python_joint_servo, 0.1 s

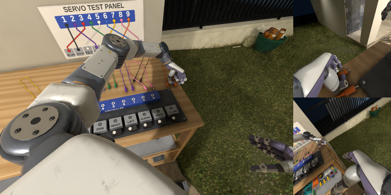R joints 14 67 -25 127 -91 40 -130, 426 -143 106, -21 82 -53, 98 15 -15, 96, tips 15 -12 123, 21 106 124, 4 106 125, -13 107 122, -28 104 102. L joints 85 36 -116 44 -22 65 123, 637 256 5, -36 -30 -88, -64 77 0, 10, tips 17 -29 106, 17 -65 108, 6 -43 75, -10 -40 66, -22 -39 59. Torso joints 620. Base. Head 40 50. Camera 109 49 527, 49 41 -77, 64 -77 0
right.servo_j([0.240, 1.172, -0.435, 2.225, -1.592, 0.699, -2.264])
right.gripper.move(0.096)
right.move_thumb(0.015, -0.012, 0.123)
right.move_index(0.021, 0.106, 0.124)
right.move_middle(0.004, 0.106, 0.125)
right.move_ring(-0.013, 0.107, 0.122)
right.move_little(-0.028, 0.104, 0.102)
left.servo_j([1.487, 0.631, -2.025, 0.774, -0.379, 1.139, 2.151])
left.gripper.move(0.010)
left.move_thumb(0.017, -0.029, 0.106)
left.move_index(0.017, -0.065, 0.108)
left.move_middle(0.006, -0.043, 0.075)
left.move_ring(-0.010, -0.040, 0.066)
left.move_little(-0.022, -0.039, 0.059)
torso.move(0.620)
base.move(0.000, 0.000, 0.000)
head.move(0.696, 0.874)

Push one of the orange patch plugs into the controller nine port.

right.servo_j([0.241, 1.172, -0.435, 2.227, -1.594, 0.698, -2.261])
left.servo_j([1.471, 0.603, -2.018, 0.736, -0.376, 1.141, 2.147])
left.move_thumb(0.017, -0.029, 0.107)
left.move_middle(0.006, -0.044, 0.074)
left.move_little(-0.021, -0.039, 0.059)
head.move(0.694, 0.873)
